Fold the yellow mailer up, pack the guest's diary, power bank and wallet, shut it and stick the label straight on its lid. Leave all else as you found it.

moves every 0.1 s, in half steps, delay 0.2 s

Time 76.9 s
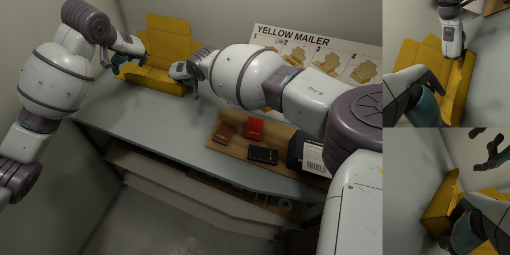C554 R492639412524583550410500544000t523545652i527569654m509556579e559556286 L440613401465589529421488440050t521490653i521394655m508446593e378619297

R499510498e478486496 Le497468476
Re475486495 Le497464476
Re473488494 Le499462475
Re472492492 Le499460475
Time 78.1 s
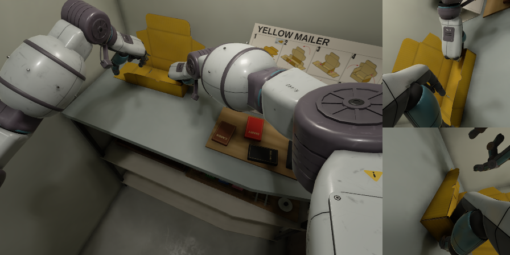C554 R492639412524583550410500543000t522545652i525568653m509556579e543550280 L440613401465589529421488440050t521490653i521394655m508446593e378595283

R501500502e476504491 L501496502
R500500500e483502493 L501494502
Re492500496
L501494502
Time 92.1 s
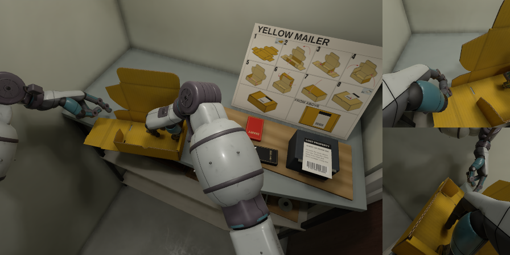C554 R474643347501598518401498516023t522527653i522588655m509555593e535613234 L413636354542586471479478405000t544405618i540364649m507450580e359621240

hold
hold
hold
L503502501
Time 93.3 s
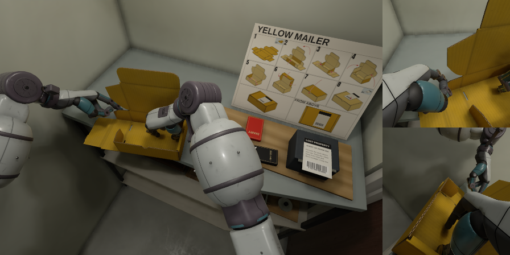C554 R474642347501598518401498516023t522528653i522588655m509555593e535613234 L421637354541586471477479405000t544405618i540364650m507450580e363621242

L512502425512508505500e486532433
L529502430513514508500
Rt506498501 L548506452517518514500i501502501
L555512475519522515500
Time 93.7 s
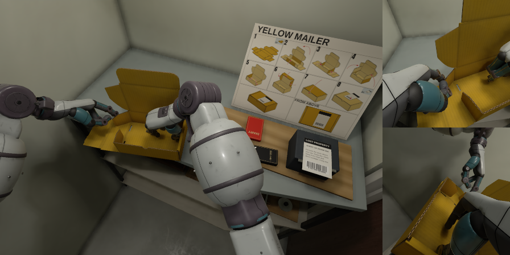C554 R473642346501598518401498516024t522527653i522588655m509555593e535613235 L422637343538589475474485405000t544405618i539362649m507450580e360626233

L548518493521524514500
Rt506498500 L536518510523526512500i501502500
L525516519524526509500
L518516526523526506500
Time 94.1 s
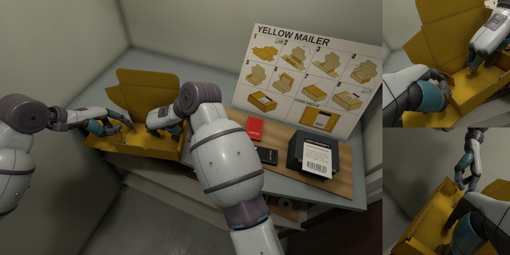C554 R474642346501598518401498516023t522528653i522588655m509555593e535613234 L431639339526595484462495408000t544404617i540365650m507450580e360628228

L515514529524524503500t501500500i501498499
L511514528524522503500
Rt505499501 L506510519515516502500
hold
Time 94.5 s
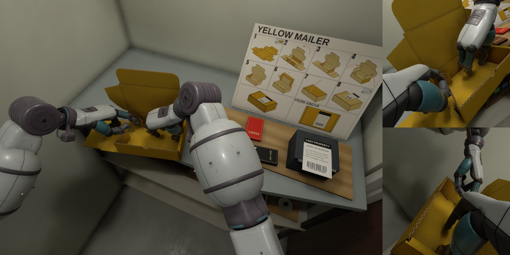C554 R474643346501598518401498516024t522527653i522588655m509555593e535613234 L434642344520598497446508416000t544404617i540366650m507450580e358626230

L501502504
hold
hold
Lt499500500i499498500
hold
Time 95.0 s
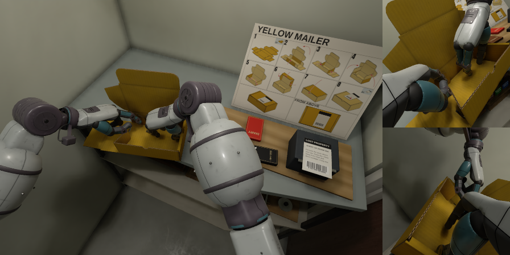C554 R474643346501598518401498516023t522528653i522588655m509555593e535613234 L435643346519598500442511419000t545404617i541365650m507450580e357626230

L499496498500498500500i499498500
L495462485497490503500
L485430467495482504500i500498499
Rt504499501 L468424451497472499500
L447450439500468494500e482522430
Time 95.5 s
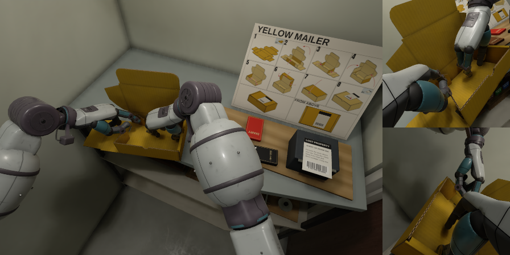C554 R474643346501598518401498516023t522528653i522588655m509555593e535613234 L434638344518598500445510417000t544404617i540364650m507450580e357626230

Rt504498501 L427476433507466487500i500501500
Rt504498501 L415492434512466486500
L415512436519472488500
L425526440527480492500
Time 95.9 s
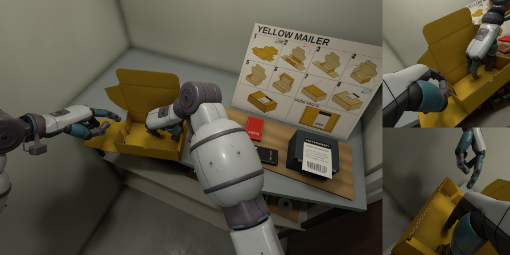C554 R474642346501598518401498516023t522528653i522588655m509555593e535613234 L423628332523597507465515407000t544404617i540363649m507450580e353629218

L434542443535486498500
L442550447539490503500
L446556448540494506500
L450552453539494505500
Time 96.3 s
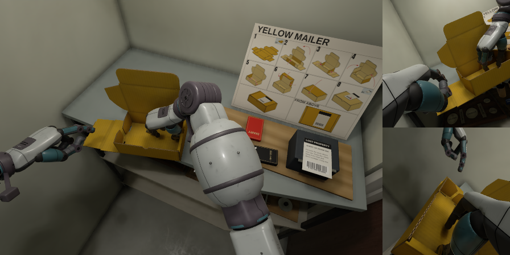C554 R474642346501598518401498516023t522528653i522588655m509555593e535613234 L408633321526592529479535408000t544404617i540364649m507450580e347633187

L465538469526496504500
L486518488
hold
hold
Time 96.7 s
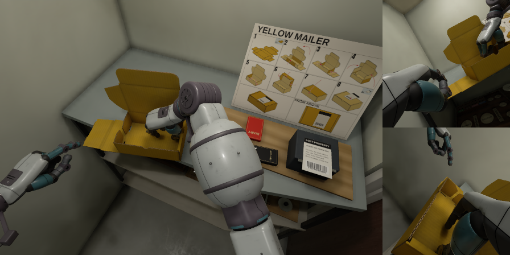C554 R474642346501598518401498516023t521528653i522588655m509555593e535613234 L399641313522584549481553417000t544404617i540364649m507450580e345630160

hold
hold
hold
Rt504498500 L499502503
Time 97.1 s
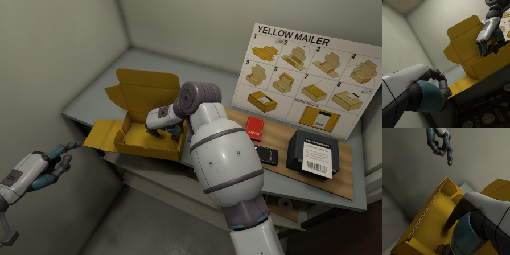C554 R474642346501598518401498516023t522528654i522588655m509555593e535613234 L399641314522584549481553417000t544404617i540364649m507450580e346630160

hold
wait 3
Lt500508509i497501501m500500501
Lt496534529i491503502m501499504
Lt489566538i488506504m501499507
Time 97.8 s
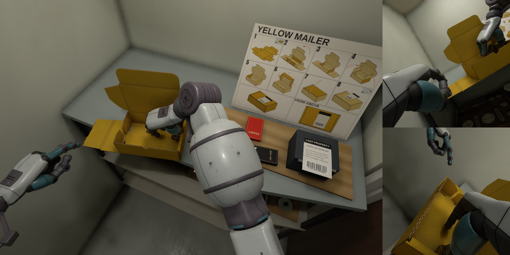C554 R474643346501598518401498516023t522527653i522588655m509555593e535613234 L399641314522584549481553417000t544404617i540364649m507450580e345630160

Lt483588528i486507503m501496510
Lt483574510i491505502m501497508
Lt487547497i494503500m500497506
Rt504499501 Lt493524494
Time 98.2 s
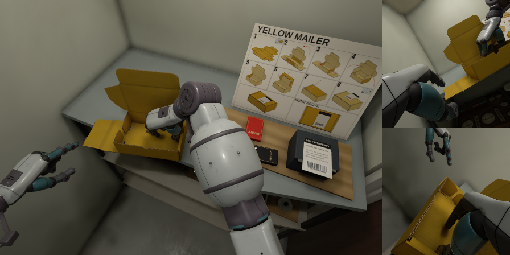C554 R474643346501598518401498516023t522527653i522588655m509555593e535613234 L399641314522584549481553417034t535463656i528368652m508449587e345630160

Lt497511497
hold
hold
hold
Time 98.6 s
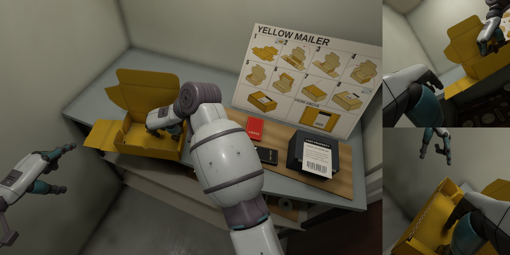C554 R474643346501598518401498516023t522528653i522588655m509555593e535613234 L399641314522584549481553417083t522512652i522371653m508446593e345630160

hold
hold
hold
hold
hold
hold
Rt503499501
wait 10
Rt504498501
hold
hold
hold
hold
hold
Rt504498500
hold
hold
hold
hold
hold
hold
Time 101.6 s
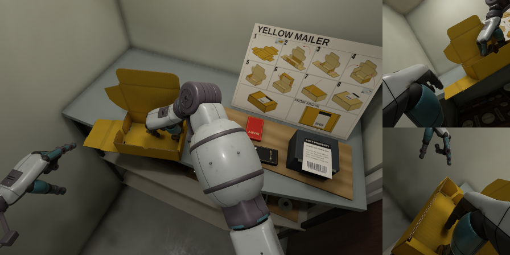C554 R474642346501598518401498516023t521528654i522588655m509555593e535613234 L399641314522584549481553417085t522514652i522371653m508446593e345630160

hold
hold
hold
hold
hold
hold
hold
hold
hold
hold
hold
hold
hold
hold
Rt503499501
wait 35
Rt503498501
hold
hold
Rt502498500
hold
hold
hold
hold
Rt503499501
hold
hold
hold
hold
hold
hold
hold
hold
hold
hold
hold
hold
hold
hold
hold
hold
hold
hold
hold
hold
hold
hold
hold
hold
hold
Rt504499501
hold
hold
hold
hold
hold
hold
hold
hold
hold
hold
Rt503498500
hold
hold
hold
hold
hold
hold
hold
hold
hold
Rt504499501
hold
hold
hold
hold
hold
hold
hold
hold
hold
hold
hold
hold
hold
hold
hold
hold
hold
hold
hold
hold
Rt504499502
hold
hold
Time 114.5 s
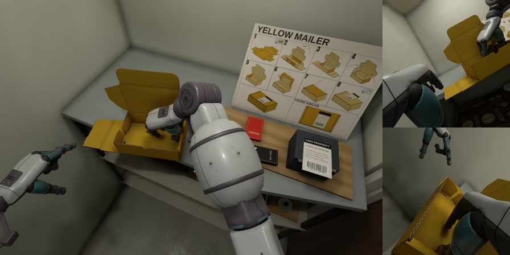C554 R474643346501598518401498516023t521528653i522588655m509555593e535613234 L399641314522584549481553417085t522514652i522371653m508446593e345630160

hold
Rt503498500
hold
hold
Rt503498500
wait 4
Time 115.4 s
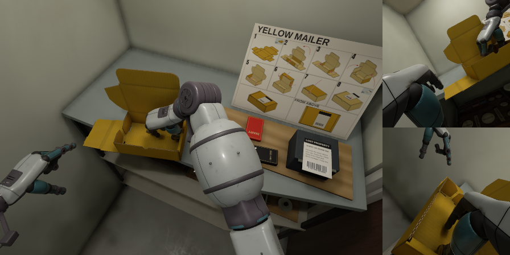C554 R474643346501598518401498516023t521528653i522588655m509555593e535613234 L399641314522584549481553417085t522514652i522371653m508446593e345630160

Rt503499500
hold
hold
hold
hold
hold
hold
hold
hold
hold
hold
Rt503499501
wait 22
Rt503499501
hold
hold
hold
hold
hold
hold
hold
hold
hold
hold
hold
Le525510492
Le549518489
L501502502e565522486
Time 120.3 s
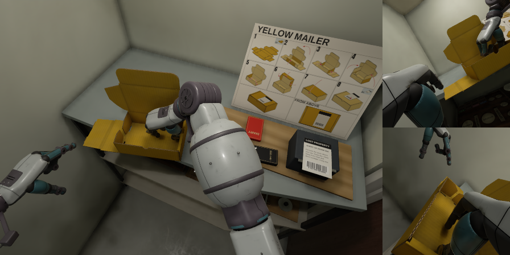C554 R474642346501598518401498516023t521528653i522588655m509555593e535613234 L399641314521584549481553417085t522514652i522371653m508446593e345630160

Rt503499500 Le568520489
Le570520491
Le573518492
Le570516495
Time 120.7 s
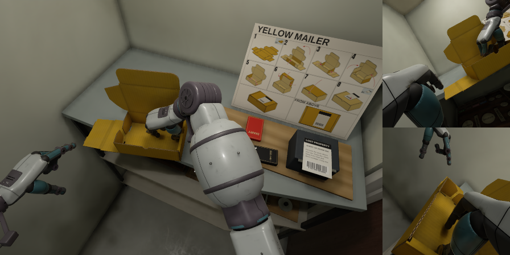C554 R474643346501598518401498516023t521528653i522588655m509555593e535613234 L399641314522584549481553417085t522514652i522371653m508446593e356634158

hold
hold
Rt503498501
hold
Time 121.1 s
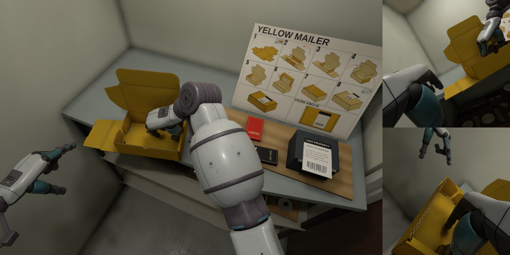C554 R474643346501598518401498516023t521528653i522588655m509555593e535613234 L399641314522584549481553417085t522513652i522371653m508446593e369637157

hold
hold
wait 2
L508536498515498502500t500498500i500506502e481490466
L515572493531496505500t500496501e468480445
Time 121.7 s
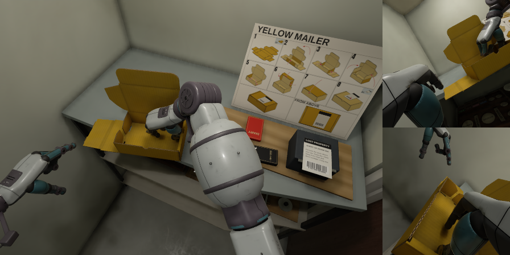C554 R474643346501598518401498516023t521528653i522588655m509555593e535613234 L399641314522584549481553417085t522513652i522371653m508446593e369637157

L518604497535496504500t500495501e460480452
L515602514534496500500
L512594538525498499500
L510572558516500497500
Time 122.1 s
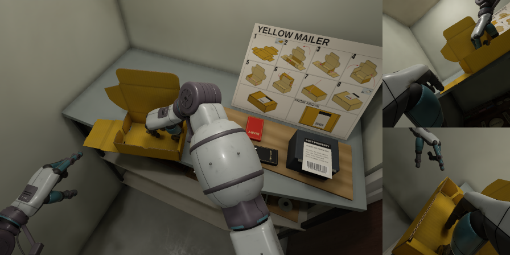C554 R474643346501598518401498516023t520528653i522588655m509555593e535613234 L401654314518574564482567428078t522509653i522377654m508446593e364634150

L509536577508500498500
L510502581t500499500i500501500
Rt503499501 L510456558497500499500
L506424527493502498500t500498500i500502500
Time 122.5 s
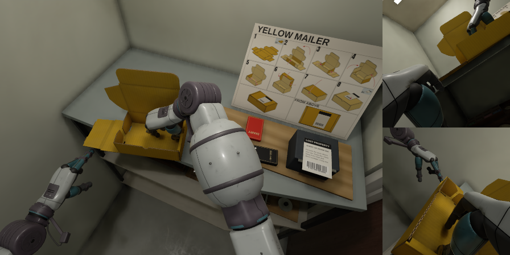C554 R473643346501598518401498516024t521527653i522588655m509555593e535613234 L403666326519567572483574435076t522508653i522377655m508446593e357635160

L507414508489504497500t500498500
L511422507484504495500t500492501i500506501m500500498
L518434509484504495500t500484502i500514502m500501496
L525442507484504497500t500482502i501516502e528508523
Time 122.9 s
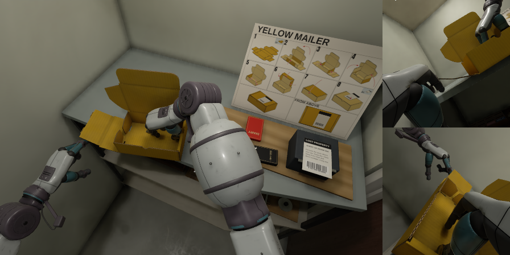C554 R474642346501598518401498516023t521528653i522588655m509555593e535613234 L405652331521570568483571432072t522505653i522381655m508446593e362637167

Rt504499500 L531450505487504498500t500479501i501519501m500500496e510504526
L533454504491504499500i501513500m501500496e496502528
L537462505497504497500t500488499i501511499m501500496e484500528
L544468507501506497500t501488497i501510497e479498526
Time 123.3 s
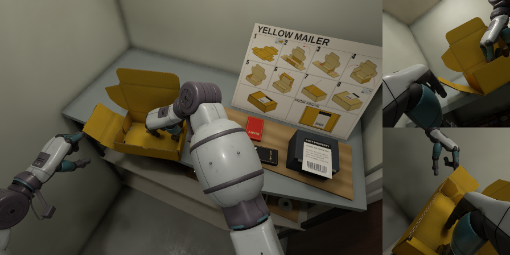C554 R474643346501598518401498516023t521528653i522588655m509555593e535613234 L410640332525576560483565426040t522484655i523402657m508446588e367639171

L545472511503508497500t500496498i500503498m499500500e481496527
L542476512506510498500t499497499i499501499m499500505e482496529
L534484515504512501500t499505500i498494500m499499507e466492533
L529490518505516503500t499503500i499496500m500499506e449488543
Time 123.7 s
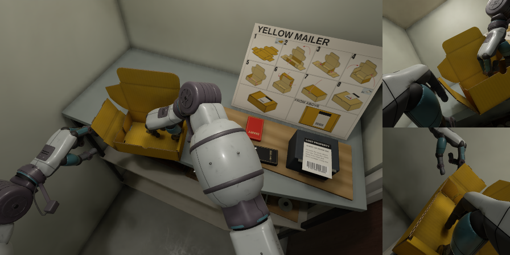C554 R474643346501598518401498516023t521528653i522588655m509555593e535613234 L418634333529575560481566427023t523473653i523412655m509446586e364638176

Rt504498501 L524488524505518503500t500506500i499493500m500500503e437480553
L524494524505518503500t500501500i499498500m500500502
L530492528506516506500t500503500i499496500
L539492532507514510500t500501500
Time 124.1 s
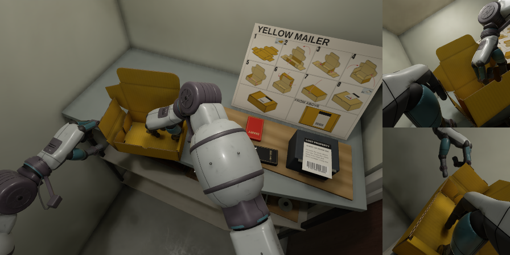C554 R474643346501598518401498516023t521528653i522588655m509555593e535613234 L424631337534573560473568432031t522477653i522406655m508446592e356636184

L544490528507516517500t500505500i500494500
L546490521506518525500t500501500i500497500
L537496511501522529500t500503500i500496500
L529500506499526530500t500501500i500498500
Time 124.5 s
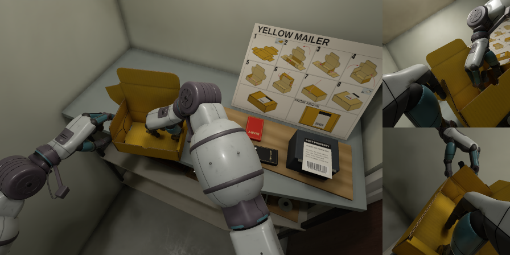C554 R474643346501598518401498516023t521528653i522588655m509555593e535613234 L432628342534573560460569439035t521480653i521403655m508446593e349633196

L520504502497528530500t500501500
L515504502496528528500t500499500
L509504501497520518500t500499500i501501500
hold
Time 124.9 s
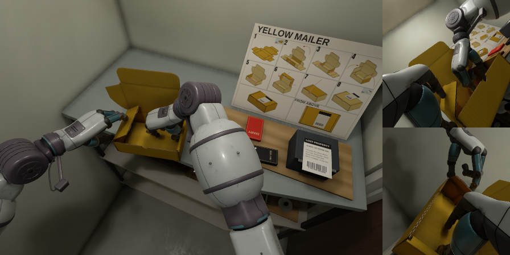C554 R474643346501598518401498516023t521528653i522588655m509555593e535613234 L437628342527579555437558448038t521481653i521400655m508446593e338625211

Rt504499501 Li501502500
Li501503500
Li501504500
Li501504500
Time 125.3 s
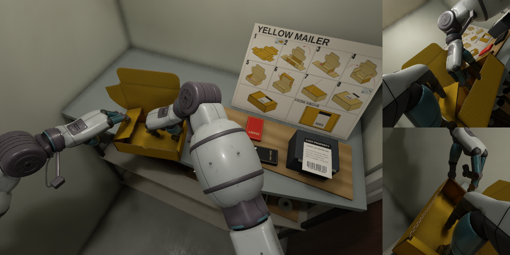C554 R474643346501598518401498516023t521528653i522588655m509555593e535613234 L438629342526581553431554452037t522480653i521400655m508446593e332619217

Li501504500e511510496
Li501505500e531524486
Rt505498500 Le549536476
Li501505500e559540473
Le565540473
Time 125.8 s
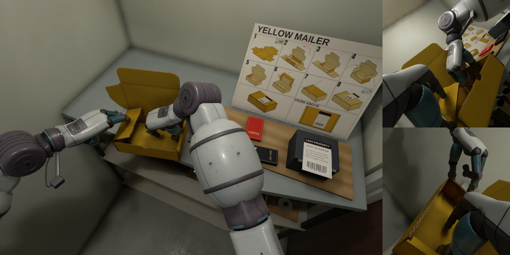C554 R474643346501598518401498516023t521528653i522588655m509555593e535613234 L438629342527581552431554452036t522480653i521402655m508446593e334621216

Le569538472
Le573536473
L501504502499500503500e576534476
Le581532477
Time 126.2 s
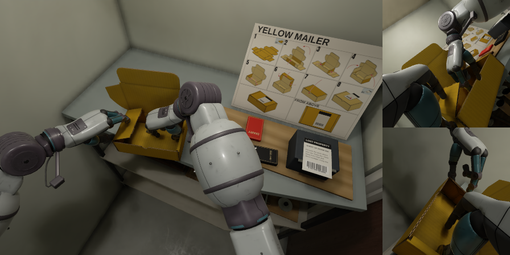C554 R474643346501598518401498516023t521528653i522588655m509555593e535613234 L438628342527581552431554452035t521480653i522404655m508446593e346629211

Le583530478
Le568522483
Rt505499501 Li500502500
hold
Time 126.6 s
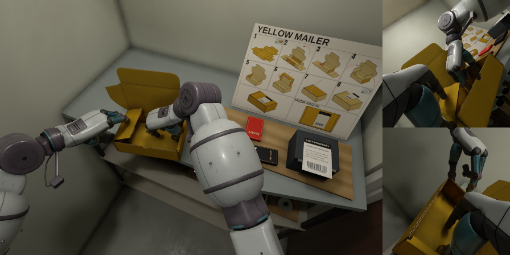C554 R474643346501598518401498516023t521528653i522588655m509555593e535613234 L438629342527581552431554452035t521480653i522405655m508446593e362635206

Li500501500
hold
hold
Rt505499501 L506506505502508512500
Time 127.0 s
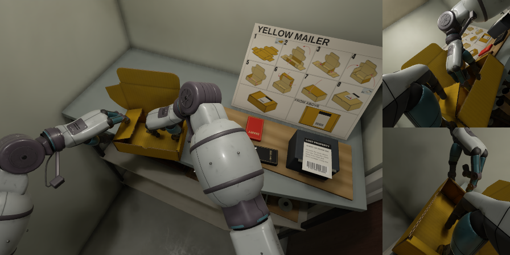C554 R474643346501598518401498516023t521528653i522588655m509555593e535613234 L438629342527581552430554452035t521480653i522405655m508446593e366637205

L508510506504518526500t500496500i500505500m500500499
L509514508504524532500t500490499i501510499m500500496e462476552
L508516506504524532500t501484498i502515498m500501496
L508516506502524533500t501481496i503520496m500500496
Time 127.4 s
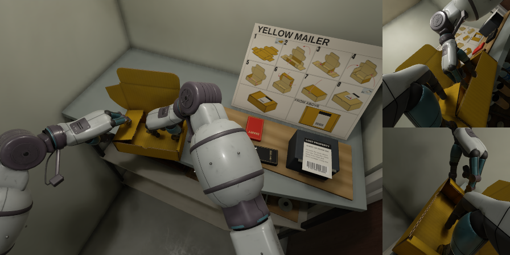C554 R474643346501598518401498516023t521528653i522588655m509555593e535613234 L438629343521582552422546459032t521479653i521406655m508446593e363635208

L508514506502524533500t501488498i502514498m500500496
L507514508503526530500m501500496
Rt505498501 L507516508503526529500i500503500m501500496
R502518499 L504520507502524527500t501496500i500500501m500500496
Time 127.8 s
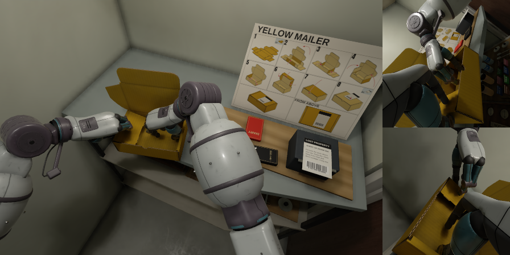C554 R474643346501598518401498516023t521528653i522588655m509555593e535613234 L439632343511585552408528474012t521467651i524421653m508446587e356630219

L502520508501522525500t501494499i500502500m500500496
L502520508503520522500m500500496
L500520508504520520500t501494500i500504500m500499497
L500522508504522520500t501497500i500502500
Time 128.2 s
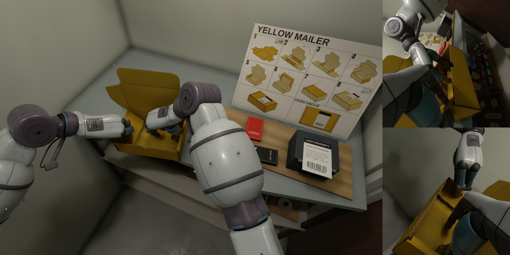C554 R474642346501598518401498516023t521528653i522588655m509555593e535613234 L439634344504584553401511490010t521464652i524422653m509446582e350624228

L502524508504522520500t501499500i500500501m500498499e494486527
L502522506502514514500t501501500i500499500m500499501
L501520504m500500502
L499510504i500501499
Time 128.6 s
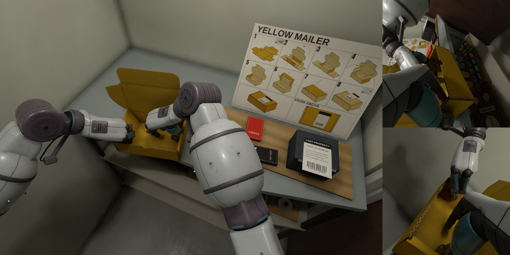C554 R474642346501598518401498516023t521528653i522588655m509555593e535613234 L439638345501583556400498505009t522463652i523421654m509445579e348620234

L497506505t500496500i501505499
Lt501488497i502513496m500500501
L498504507t501480494i503521493
Rt504497500 Lm500499499
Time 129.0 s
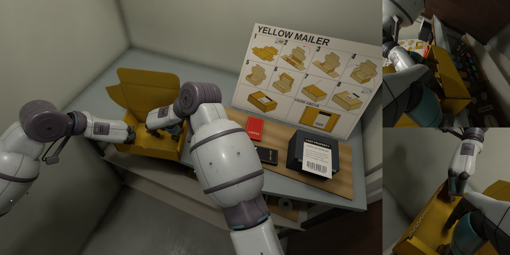C554 R474642346501598518401498516023t521528653i522588655m509555593e535613234 L439640345500583556400497506008t522462652i523421654m509445581e348620234

L497502505t501481494i503521494m500499498
Lt501481494
Lm500500498
L497502505
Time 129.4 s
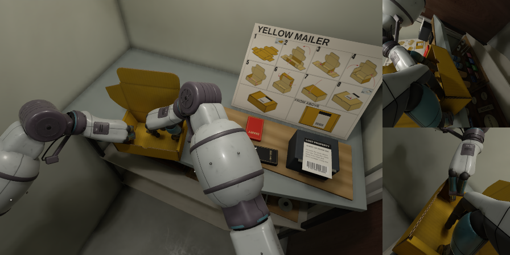C554 R474643346501598518401498516023t521528653i522588655m509555593e535613234 L439640345501583556400497506006t523460652i524423653m509444580e348620234

L498502507
hold
L498502507
Rt505497501 L495502506
hold
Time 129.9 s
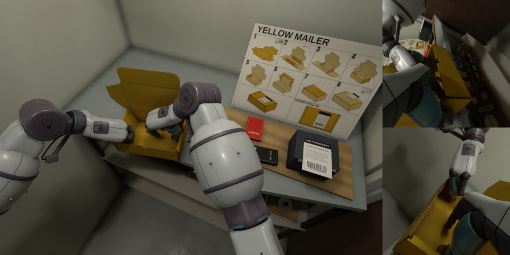C554 R474643346501598518401498516023t521528653i522588655m509555593e535613234 L439640346501583556400497506006t522460652i524423654m509444579e348620234

hold
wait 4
L497502505500502500500t501487496i503515495
Rt505497502 L497502505499504498500t500492498i502511497
L497502505501504496500t500495499i501508498
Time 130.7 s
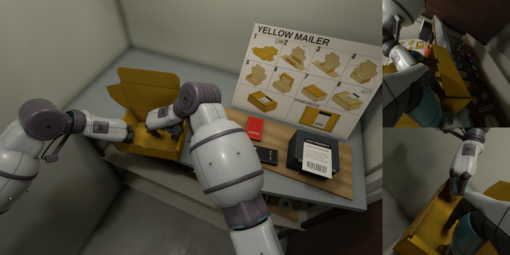C554 R474643346501598518401498516023t521528653i522588655m509555593e535613234 L439640346501583556400497506006t522460652i524423654m509444579e347620234

L497502505501504496500t499497499i500505498
L499504504500502500500t500498499i500502499
L503504503t500499500i501500500
L507506502499500504500t500501500i501500500
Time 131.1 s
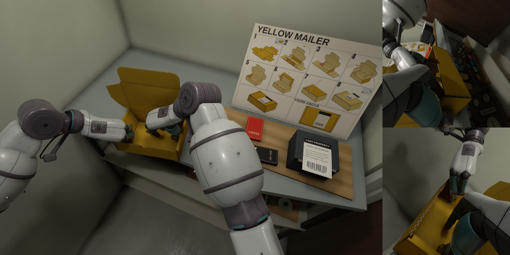C554 R474642346501598518401498516022t521529654i522588655m509555593e535613234 L439639346505583556400500509007t522461652i523422654m509444579e347620234

Rt505496500 L506506500500500506500i500499500
Lt500501500
L504504501t500501500i499498500
hold
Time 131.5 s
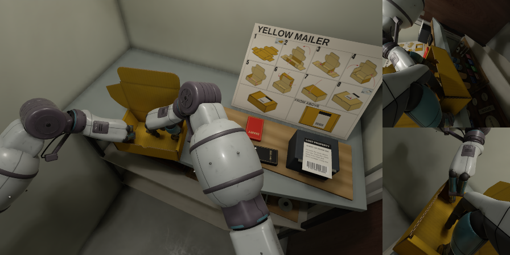C554 R473642346501598518401498516023t521528653i522588655m509555593e535613234 L439640346502583556401496509010t522463652i524420654m509444579e347619235

Lt499501500i499498500m499501514
L499502504t500496500i500503500m500501512
Lt500494499i501506499m500500506
Lt501490498i502510498m500500496
